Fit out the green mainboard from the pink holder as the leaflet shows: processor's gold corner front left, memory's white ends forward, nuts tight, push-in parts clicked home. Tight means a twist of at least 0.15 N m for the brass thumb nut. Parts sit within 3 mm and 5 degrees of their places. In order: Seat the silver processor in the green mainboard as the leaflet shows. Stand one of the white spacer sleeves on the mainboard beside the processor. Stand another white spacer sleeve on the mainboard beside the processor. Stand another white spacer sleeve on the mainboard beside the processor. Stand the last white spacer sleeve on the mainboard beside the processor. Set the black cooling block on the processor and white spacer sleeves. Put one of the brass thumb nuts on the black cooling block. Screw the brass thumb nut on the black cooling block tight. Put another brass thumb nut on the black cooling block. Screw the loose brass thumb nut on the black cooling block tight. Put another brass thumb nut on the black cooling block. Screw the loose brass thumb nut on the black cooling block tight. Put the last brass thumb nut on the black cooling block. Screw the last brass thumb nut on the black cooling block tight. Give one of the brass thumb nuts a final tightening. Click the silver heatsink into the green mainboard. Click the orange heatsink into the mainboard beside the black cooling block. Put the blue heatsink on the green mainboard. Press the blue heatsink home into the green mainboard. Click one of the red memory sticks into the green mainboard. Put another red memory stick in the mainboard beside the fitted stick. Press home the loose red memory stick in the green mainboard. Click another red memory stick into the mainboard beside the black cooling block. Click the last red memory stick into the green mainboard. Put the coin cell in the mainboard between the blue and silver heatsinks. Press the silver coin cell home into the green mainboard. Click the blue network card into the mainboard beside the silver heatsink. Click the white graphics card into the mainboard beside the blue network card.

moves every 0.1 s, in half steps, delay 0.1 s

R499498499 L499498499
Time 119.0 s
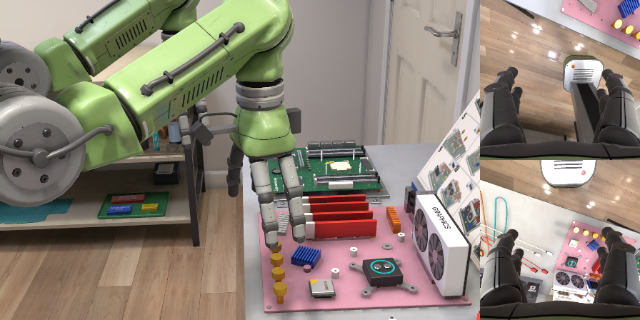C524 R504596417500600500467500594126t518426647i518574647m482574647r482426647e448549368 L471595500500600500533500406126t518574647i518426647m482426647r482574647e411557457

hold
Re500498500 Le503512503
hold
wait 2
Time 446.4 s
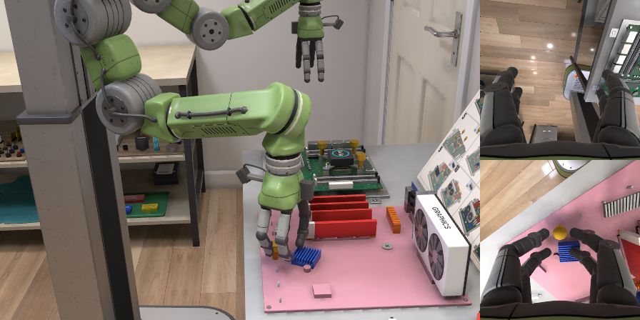C524 R514641465500600500549500587031t519476646i518523646m482524647r482477646e446583500 L544607632500600500506500400126t518574647i518426647m482426647r482574647e476571607

Rt500504500i500496500m500495500r500505500
Rt500504500i500496500m500495500r500505500
Ri500496500m500496500
Ri500499500m500499500r500501500
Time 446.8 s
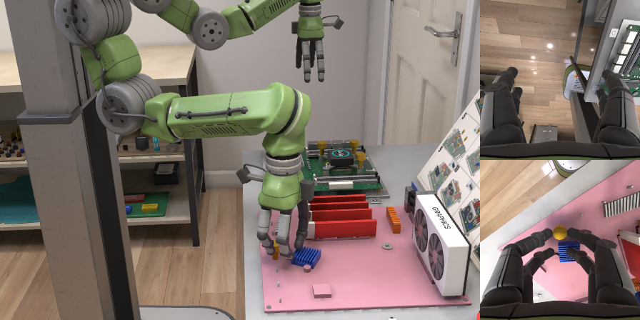C524 R514641465500600500549500587021t519482646i518518646m482517647r482483647e446583500 L544607632500600500506500400126t518574647i518426647m482426647r482574647e476571607

Rt500509497i500486495m500486495r500513495
Rt500518492i500473487m500474487r500526487
Rt500521490i500469484m500471484r500528485
Rt500518492i500474487m500483491r500516491
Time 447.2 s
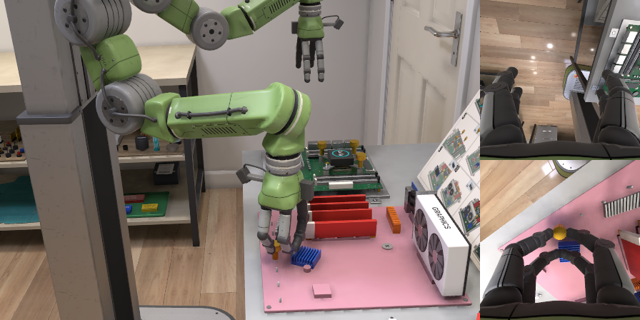C524 R514641465500600500549500587016t519484646i518516646m482505642r482495642e446583500 L544607632500600500506500400126t518574647i518426647m482426647r482574647e476571607

Rt500517493i500475489m500485493r500515493
Rt500516494i500478491m500487494r500513495
Rt500514494i500479491m500489494r500511495
R500492500t500512495i500481493m500491496r500509496
R499480501t500510496i500484494m500493497r500506497
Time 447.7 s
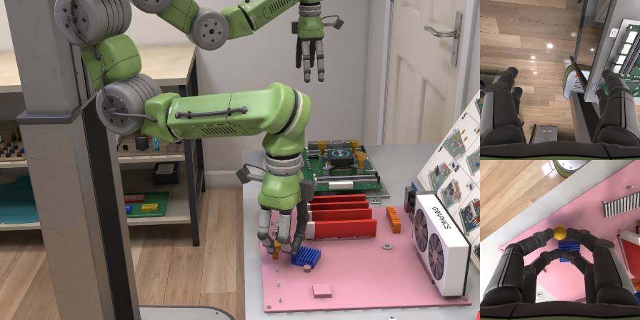C524 R514641465500600500549500587016t519484646i518516646m482506643r482495643e446583500 L544607632500600500506500400126t518574647i518426647m482426647r482574647e476571607

R501466507500494500500t500509497i500486495m500495498r500504498
R506456521500480500500t500508497i500487495m500496498r500503498
R514458539500460500500t500508497i500488496m500497499r500502499
R519466556500438500500t500507497i500489496m500498499
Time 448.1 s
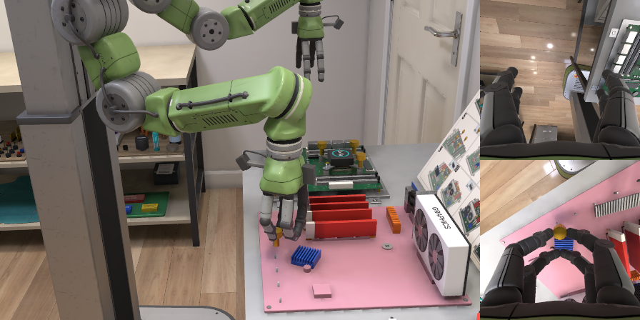C524 R516634468500600499541500591017t519484646i518516646m482506643r482493643e446582500 L544607632500600500506500400126t518574647i518426647m482426647r482574647e476571607

R523478566499426501500t500507498i500490497m500499500r500502500
R523486566499422501500r500501500
R520490563500420500500t500507498
R516492562500420500500t500506498i500491497m500499500r500501500
